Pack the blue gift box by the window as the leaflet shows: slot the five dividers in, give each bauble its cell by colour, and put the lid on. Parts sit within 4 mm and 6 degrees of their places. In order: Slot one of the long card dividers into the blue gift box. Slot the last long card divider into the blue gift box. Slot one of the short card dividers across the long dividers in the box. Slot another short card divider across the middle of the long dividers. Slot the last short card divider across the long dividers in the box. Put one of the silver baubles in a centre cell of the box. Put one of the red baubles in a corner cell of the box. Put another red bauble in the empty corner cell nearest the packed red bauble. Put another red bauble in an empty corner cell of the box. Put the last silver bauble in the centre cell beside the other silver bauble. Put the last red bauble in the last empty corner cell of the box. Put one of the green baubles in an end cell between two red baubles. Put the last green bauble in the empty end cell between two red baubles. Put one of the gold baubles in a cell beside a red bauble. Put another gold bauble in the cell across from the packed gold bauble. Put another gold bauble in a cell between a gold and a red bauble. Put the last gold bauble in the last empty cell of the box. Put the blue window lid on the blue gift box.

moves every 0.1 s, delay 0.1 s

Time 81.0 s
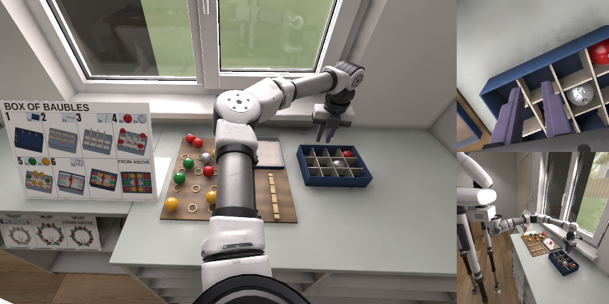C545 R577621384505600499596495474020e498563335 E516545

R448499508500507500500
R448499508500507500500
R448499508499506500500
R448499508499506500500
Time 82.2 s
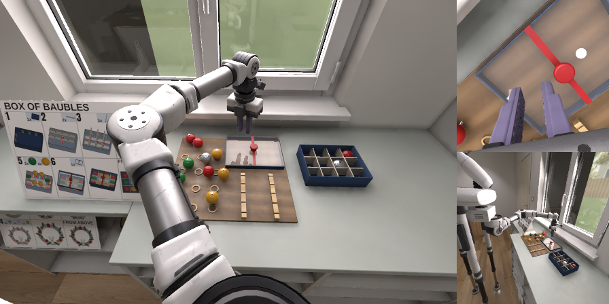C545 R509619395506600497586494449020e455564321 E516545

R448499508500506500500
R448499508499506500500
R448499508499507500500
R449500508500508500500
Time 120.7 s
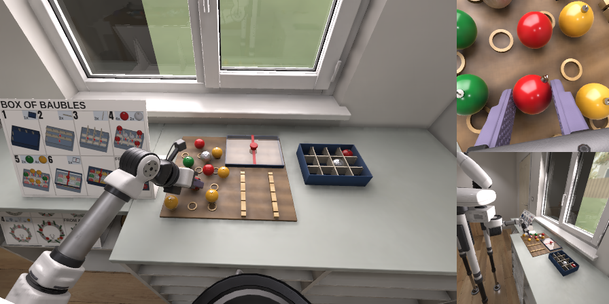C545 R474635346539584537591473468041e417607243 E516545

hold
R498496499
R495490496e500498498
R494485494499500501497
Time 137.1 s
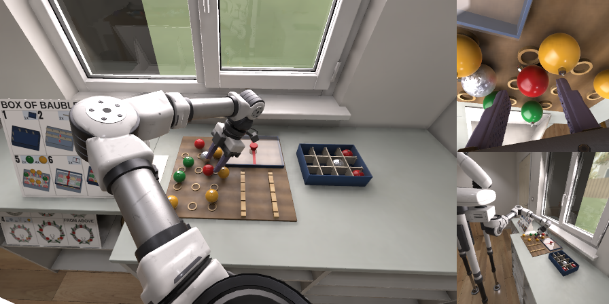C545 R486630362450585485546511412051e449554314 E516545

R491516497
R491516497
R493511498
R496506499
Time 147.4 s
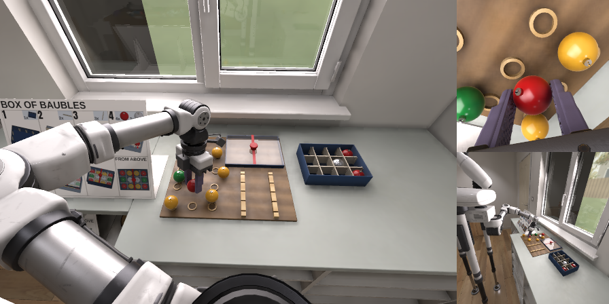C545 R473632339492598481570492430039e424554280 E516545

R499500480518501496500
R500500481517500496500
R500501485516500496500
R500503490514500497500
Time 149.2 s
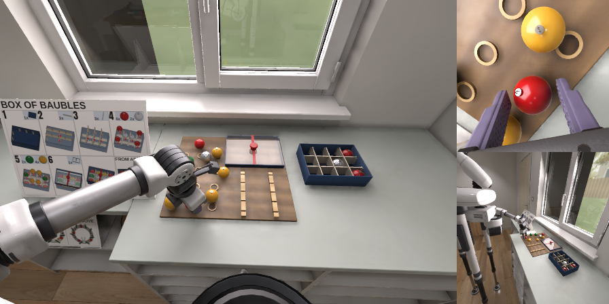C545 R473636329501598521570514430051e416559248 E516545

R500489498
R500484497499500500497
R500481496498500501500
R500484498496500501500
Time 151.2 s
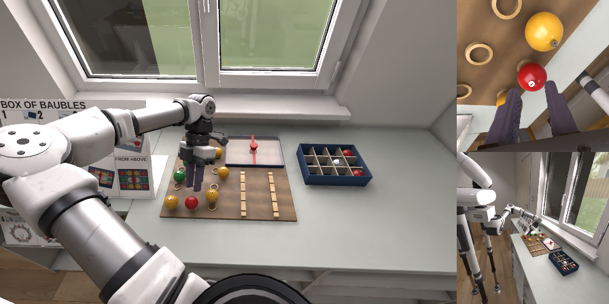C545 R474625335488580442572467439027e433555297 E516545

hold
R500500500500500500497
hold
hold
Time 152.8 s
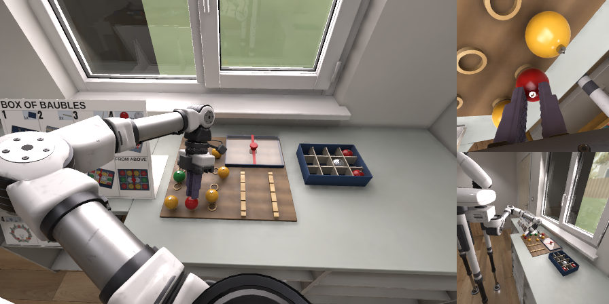C545 R473631332489579440572465440015e431557296 E516545

hold
R500501499
hold
hold
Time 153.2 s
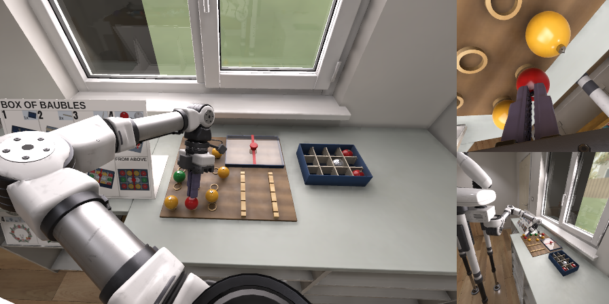C545 R473630332489579440572465440005e431557296 E516545

R500492499
R500482499501500500500
R502473500503498501500
R507469502506495503500
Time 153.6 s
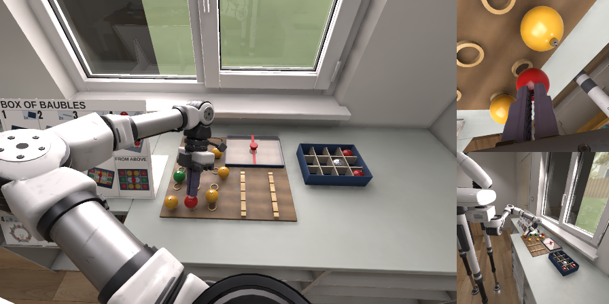C545 R473627331488580441572466440005e431555294 E516545

R519472509509492504500
R533478517511490504500
R542485522511490504500
R547490524510491503500e519497523
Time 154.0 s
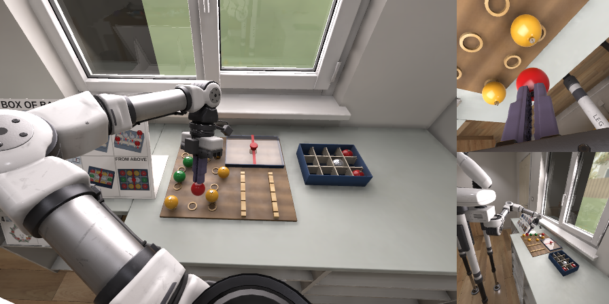C545 R481615335490586450580477445005e435546294 E516545

R549492525508492502500e519507528
R549493525507492501500e523504529
R548493525507493501500e528498527
R548493524508493502500e530498526
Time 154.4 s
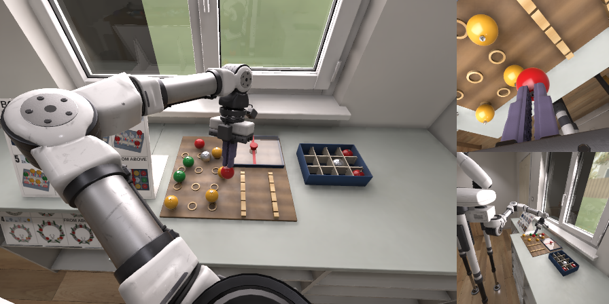C545 R502611346492591460587487453005e444546305 E516545

R549493524507493501500e528509528
R549494525507493501500e530509527
R548494525507493501500
R548493525507494501500
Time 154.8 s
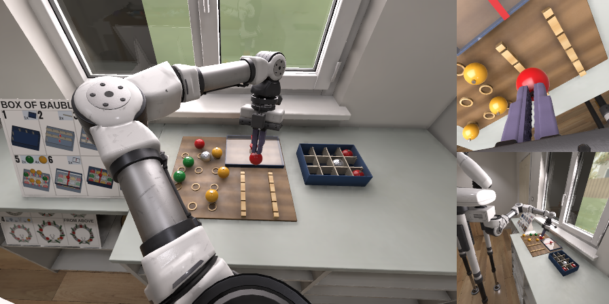C545 R526608358494595470593494463005e462547319 E516545

R548493525507494500500
R548494525507493500500
R548493525508492500500
R549493525509491500500
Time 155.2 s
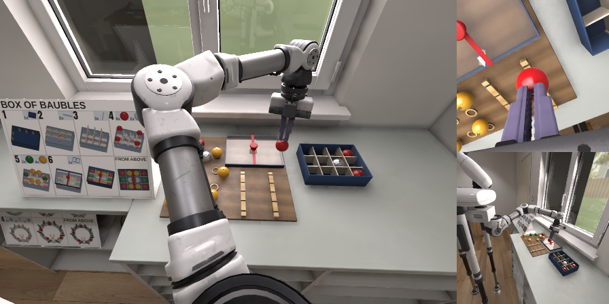C545 R545605367496597478596497471005e475547325 E516545

R548496524510490500500
R546500523510489499500e538505509
R535507518510490499500e524512508
R522515512509491499500e510511505
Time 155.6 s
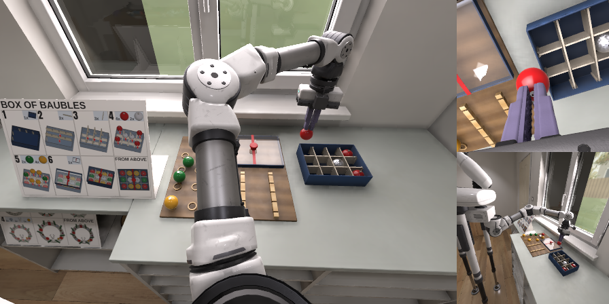C545 R568603378499600492599500487005e495549331 E516545

R510523506507493499500e500509503
R503527502504496499500
R500523500
R499515500
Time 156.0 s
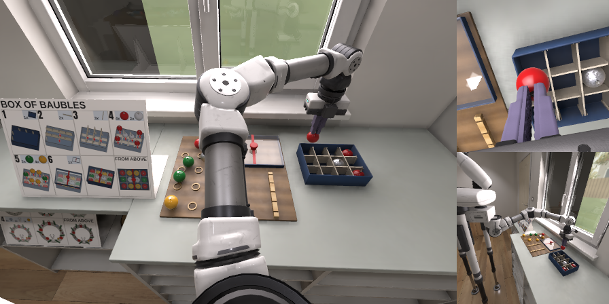C545 R572613380500600500600500496005e495553332 E516545

R500507500
hold
R500500500
hold
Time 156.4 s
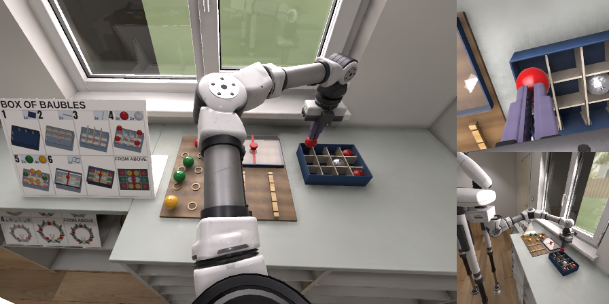C545 R572616380501600500600499496005e495554332 E516545

R500501500
R500507500498500500500
R500515501497500500500
R500521501497500500500
R500523500
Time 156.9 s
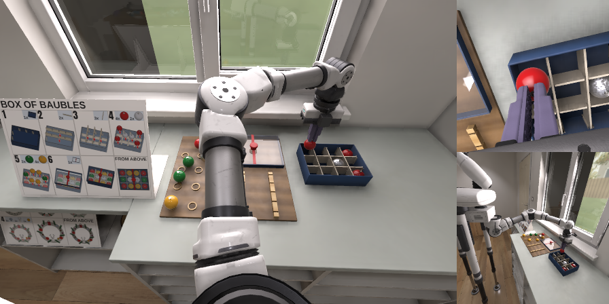C545 R572621380500600496600499496005e496557334 E516545

R500521500
R500518500
R500513499
R500509499
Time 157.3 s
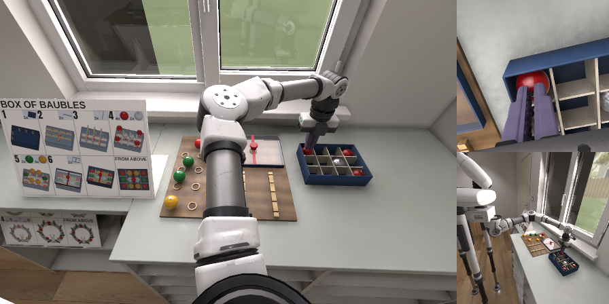C545 R572629380500600496600499496005e496560334 E516545

R499504500
hold
hold
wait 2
R500500500500500500510
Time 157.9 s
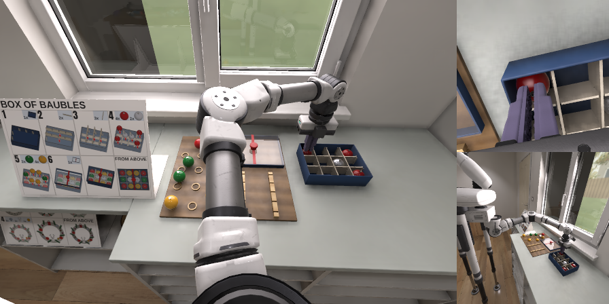C545 R572630380501600496600499496005e495561335 E516545

hold
hold
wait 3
R500499500
R500491500
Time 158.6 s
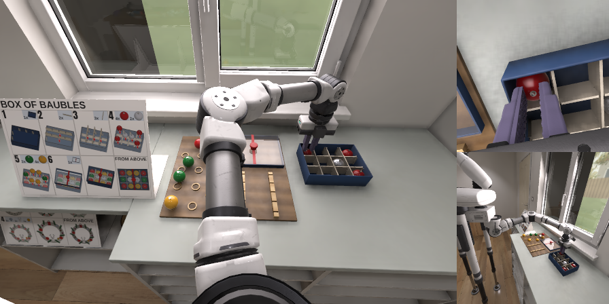C545 R572630380501600496600499496015e495561335 E516545

R498483500499501501500
R489481501497503501500
R479484500495506501536
R464489500494508501500
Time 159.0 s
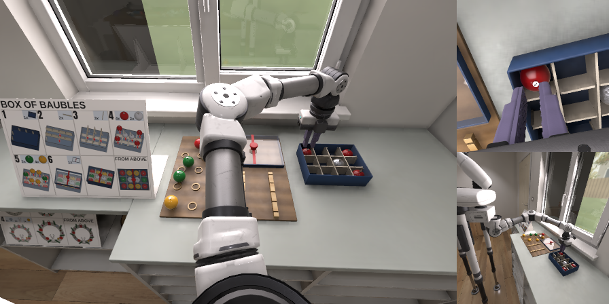C545 R568624381499600493600500493015e493558334 E516545

R453493499493509501500
R448497499493508501500
R447500499494507501500
R447501499495506500500
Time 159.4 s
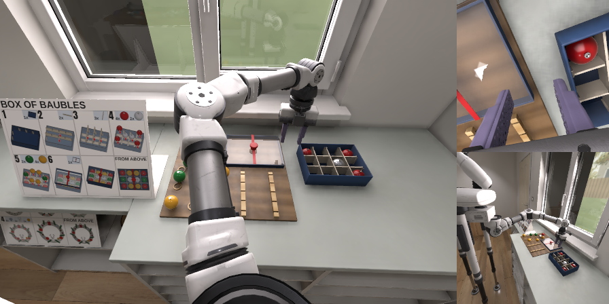C545 R548621380497599484598500480051e479558331 E516545

R447500498495506500500
R447500498495506500500
R447500498495506501500
R447500499495506501500
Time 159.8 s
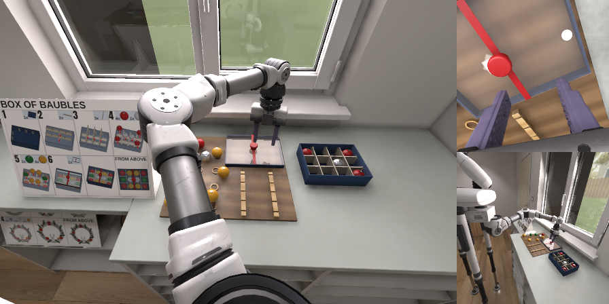C545 R528621380496598479596498472051e468558327 E516545

R447500499495506500500
R447500499494506500500
R448501499494506500500
R449502499494507500500
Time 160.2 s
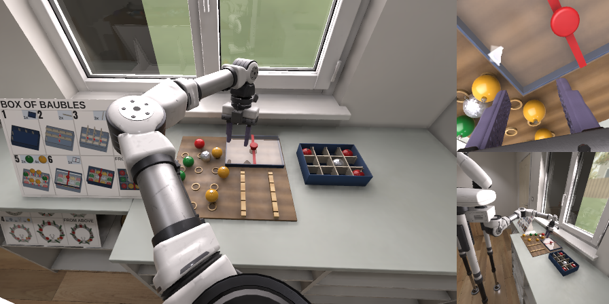C545 R505621379493596472593496464051e458559322 E516545

R451504498493508499500
R460509499493507499500
R472513500494506500500e500501500
R485513500497504500500e502497501
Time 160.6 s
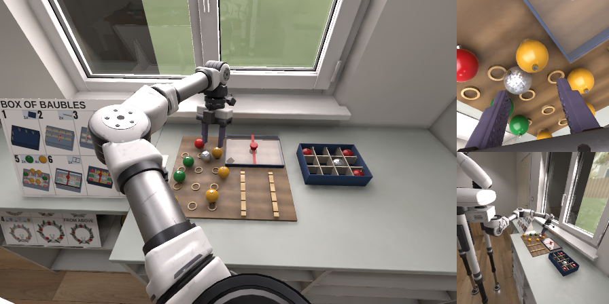C545 R483624379491592463588490454051e453562319 E516545

R494510500499502500500e502498501
R498506500e501501501
Re500503501
hold
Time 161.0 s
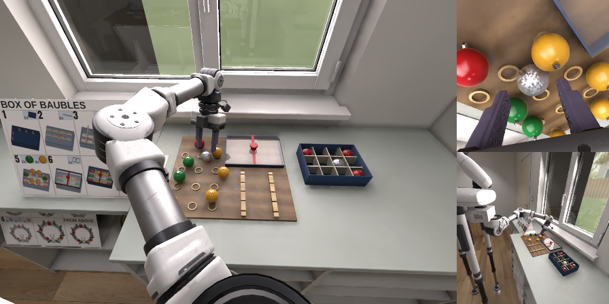C545 R480628379490592461587489451051e453562319 E516545

hold
R500505498
R500511495
R499515494
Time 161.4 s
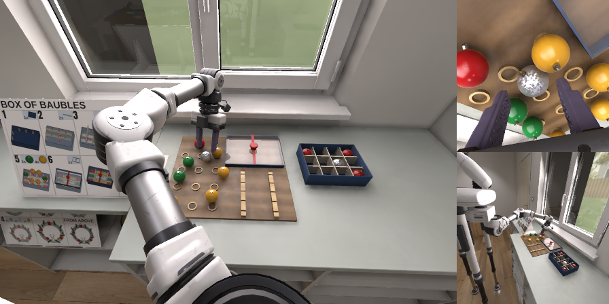C545 R480629379490592461587489451051e452563319 E516545

R498515494
R498512495
R499509496
hold
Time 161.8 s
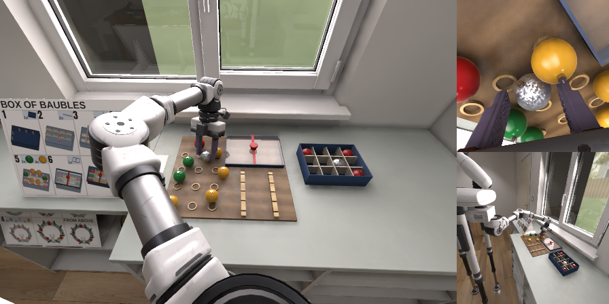C545 R480635376490592461587489451051e450565318 E516545

hold
R500500500500500500497
R500500500500500500496
hold
hold
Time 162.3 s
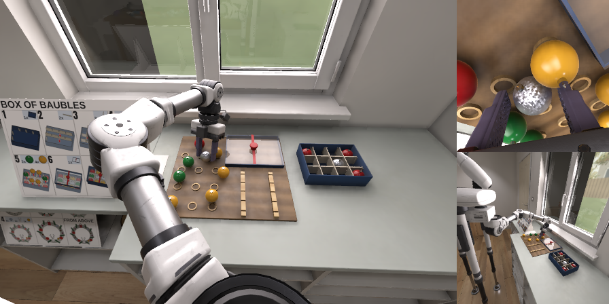C545 R480636376490592461587489451047e450565318 E516545

R500500500500500500497
hold
R500500500500500500497
hold
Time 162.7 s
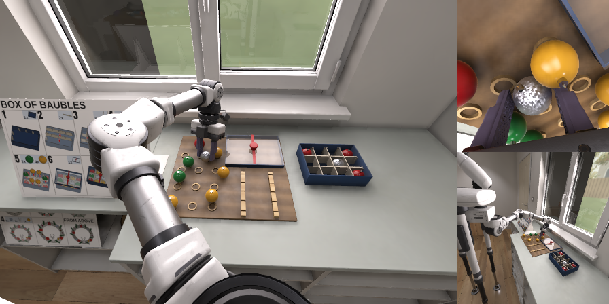C545 R480636376490592461587489451041e450565318 E516545

R500500500500500500497
hold
R500500500500500500497
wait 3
R500494500502501499500
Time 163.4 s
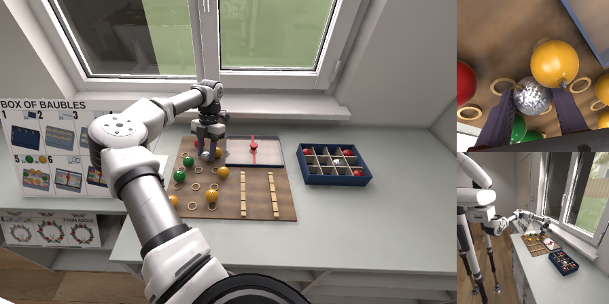C545 R480636376490592461587489451039e450565318 E516545

R500490499505502498500
R499490496509503497500
R498494492512504495500
R496497485514504494500
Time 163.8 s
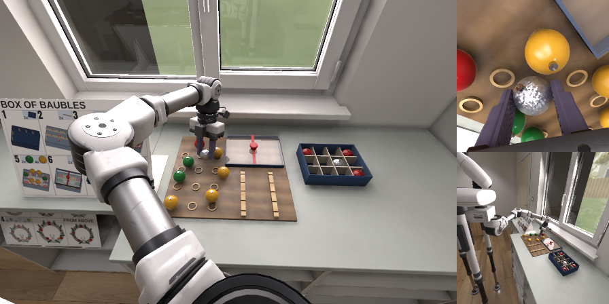C545 R479633375492595471585491447039e446562314 E516545

R496498479516505494500
R495499474516505494500
R494499471516505495500
R494499469516505495500
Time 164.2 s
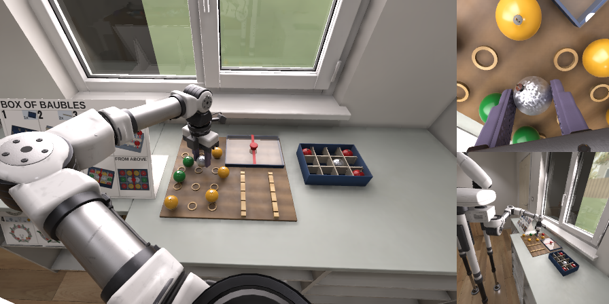C545 R477632363499600497579499439039e428557291 E516545

R494499469516506495500
R495500472516506496500
R495500475516505496500
R496501481515504496500
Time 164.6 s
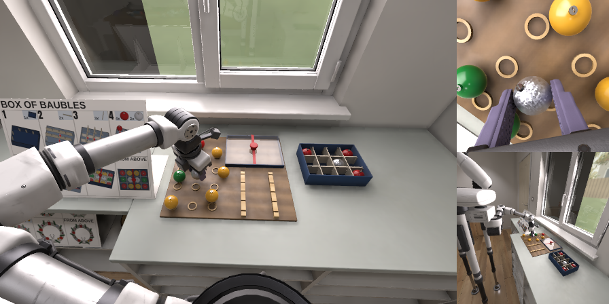C545 R474632351506597522574510434039e418558266 E516545

R497502486514504497500
R499504492511504498500
R500506497507503499500
R500508500504501499500
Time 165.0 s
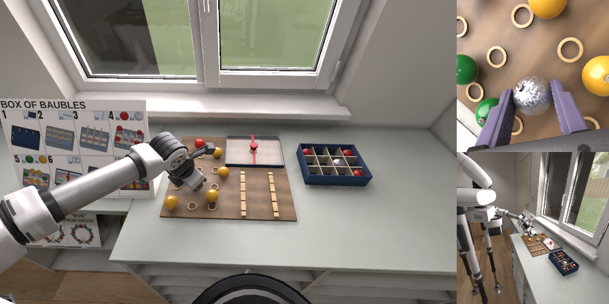C545 R474633347511592537571519432039e415563253 E516545

R500508500
R500505500501500500500
hold
hold
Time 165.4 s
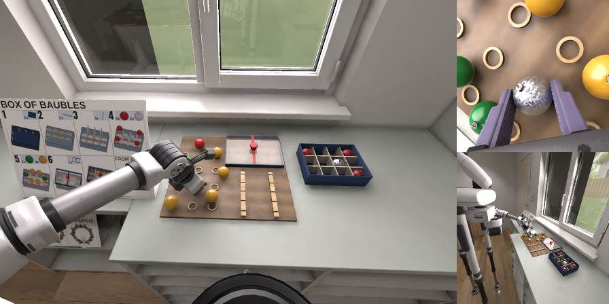C545 R474635347512591539571520433039e415565252 E516545

R500500500500500500512
hold
hold
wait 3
R499499499
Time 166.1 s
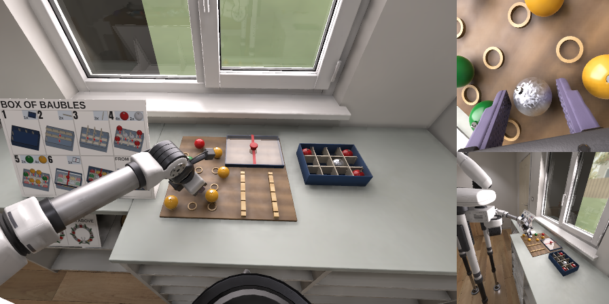C545 R474635347512591539571520433051e415565252 E516545

R499493496
R498486494500500500497
R498482493498500500500
R498483494496500501500
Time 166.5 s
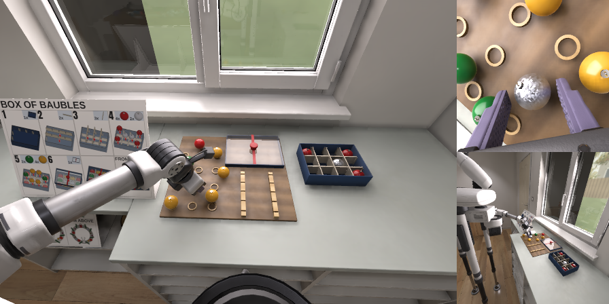C545 R473631345511591539571520433051e415562249 E516545

R500489497492500503500
R501495501488500504500
R501497503485500505497
R501497504484500506500
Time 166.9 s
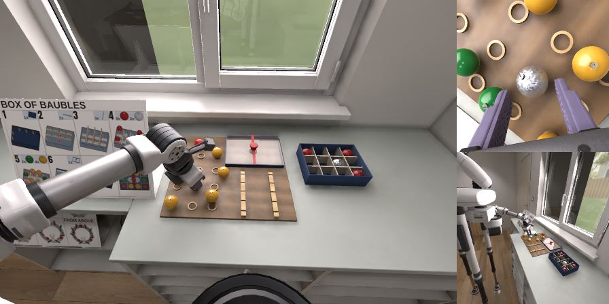C545 R473627344507596526570514430045e418555258 E516545

R501497505483499506497e511491541
R501497505482499506500e510501542
R502498505482500506497e512501542
R502498505483500507500e516496541
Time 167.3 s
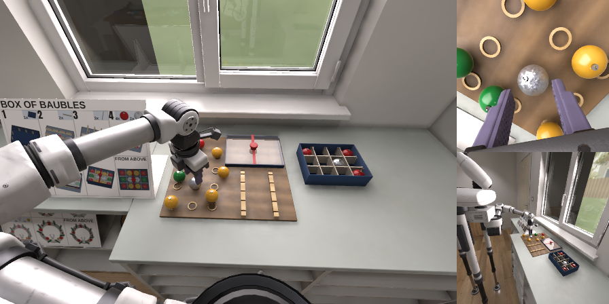C545 R473626346499600504570503429042e421553271 E516545

R502498505483500507497
R502499506483500506500
R502499506483500506497
R502500506482500507500
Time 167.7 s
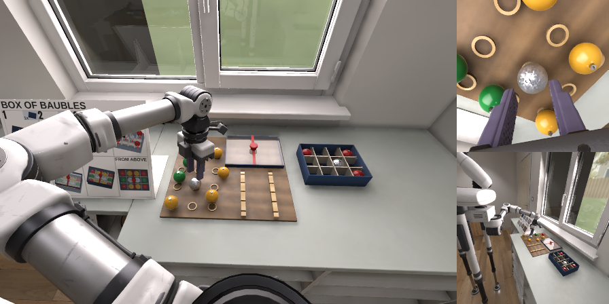C545 R475625349489596475570490430033e431552293 E516545

R502500506483500507497e527499536
R503501506484499506500e526501532
R502500506486499505497
R502501505489500504500
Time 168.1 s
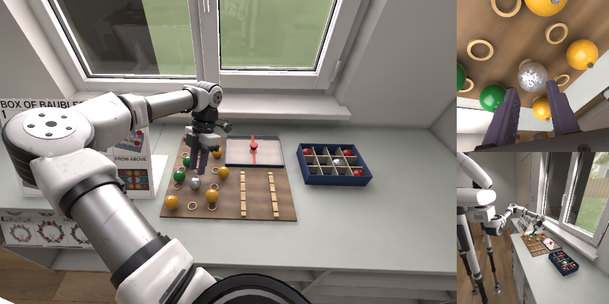C545 R476625351481585452572479434027e442553306 E516545

R501501503493500503497
R500501501495500502500
R500500500498500501497
hold
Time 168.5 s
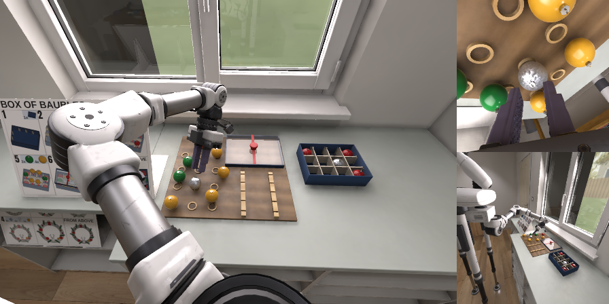C545 R476625353478579443573475437021e445555311 E516545

R500500500
hold
R500501500500500499494
R499503498501500497500
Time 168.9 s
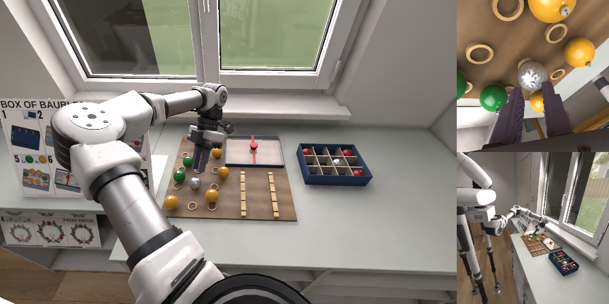C545 R476625353478579443573475437015e445555310 E516545

R497505496503499495500
R496507494504498494500
R497507493503499495500
R498508494502499497500
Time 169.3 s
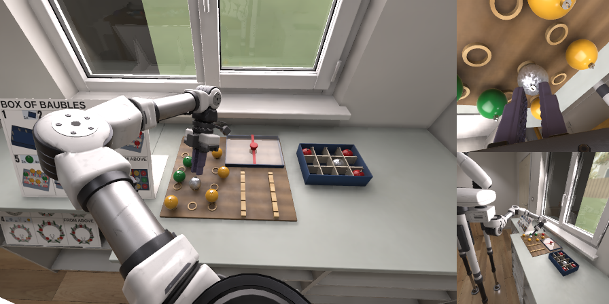C545 R475628350485583447572472437015e440556306 E516545

R498508495
R499505497500500499500
hold
hold
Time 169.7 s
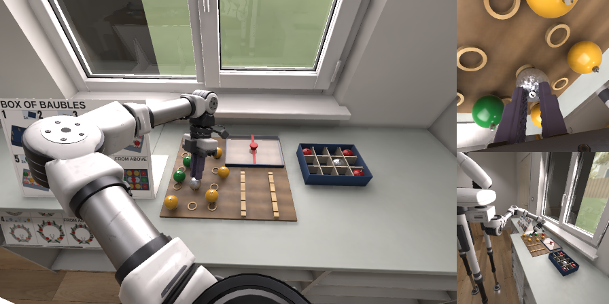C545 R474630349486584447572472437015e438557305 E516545

R500500500500500500492
hold
hold
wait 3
R500492499
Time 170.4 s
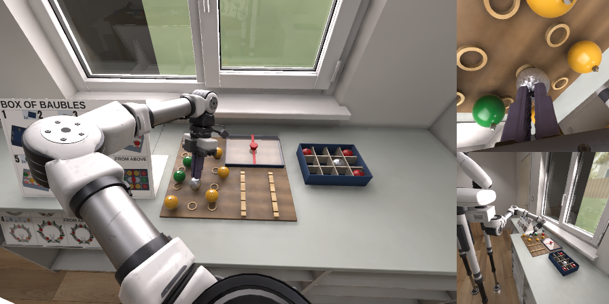C545 R474630349486584447572472437006e438557305 E516545

R500483499501499501500
R504477500504496502500
R512476502507493502500
R526480505509491503500
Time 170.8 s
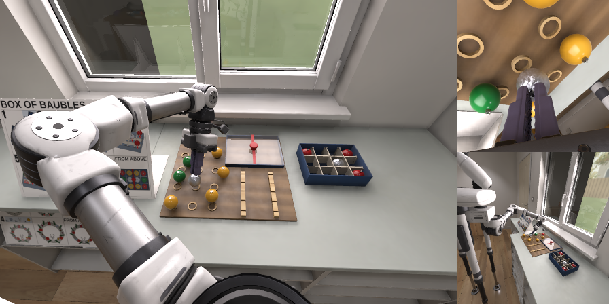C545 R475623349487586450575476439006e439551302 E516545

R540484507510490503500
R549489509509491502500
R552492509508491502500
R552493510507492501500e518503520
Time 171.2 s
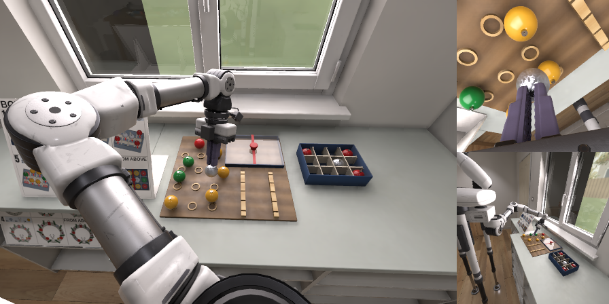C545 R493616352489591461584487447006e445546306 E516545

R552493510506493501500e519507521
R551494510506493500500
R552494509506493500500
R552493509506494501500e526507522
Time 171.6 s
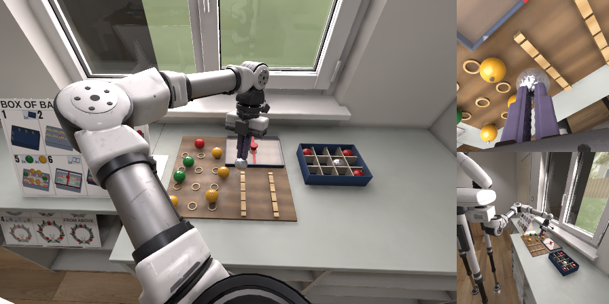C545 R516613356492594468589493456006e456546315 E516545

R551493510506494501500e528510522
R551494510506493500500
R551493509506493500500
R551493509506493500500
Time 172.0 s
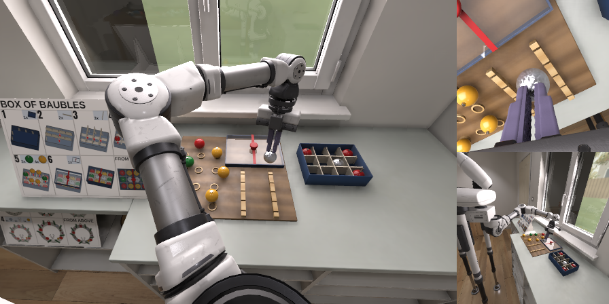C545 R538610360494597476593497464006e470548324 E516545

R552494510506493500500
R552494510506493499500e537507515
R551494510507493499500e537510514
R551495509507491499500
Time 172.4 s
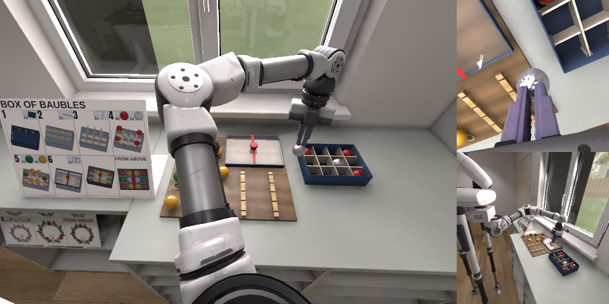C545 R561607364496599483597500474006e486550330 E516545

R550496509508490499500
R542501507509490499500
R531507505509490498500
R517516503507492498500
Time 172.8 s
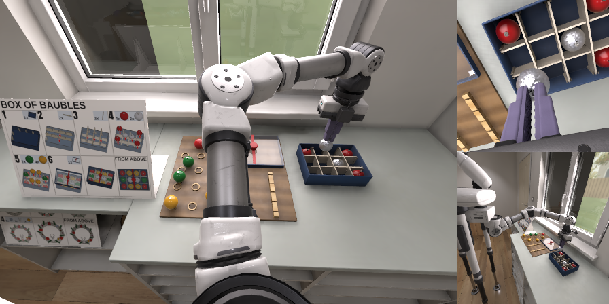C545 R580607367499600495599501489006e500549331 E516545

R506521501504495499500
R501519500
R500513500
R500507500
